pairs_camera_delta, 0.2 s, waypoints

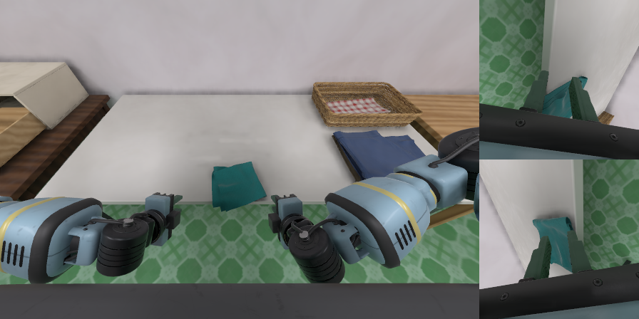R 105 129 489, -11 -15 98, 10 98 17, 24. L -186 135 503, 8 -7 99, 9 -99 -8, 30. Base. Head 0 50. Camera 545, 0 -64 -77

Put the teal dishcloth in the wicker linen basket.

R: position x=-33 y=+19 z=+5 rotation rx=+5.5 ry=-1.4 rz=-0.1 | L: position x=+0 y=+6 z=+3 rotation rx=+3.0 ry=+2.7 rz=+1.7 | base forward=+0 left=+0 turn_left=+0.0
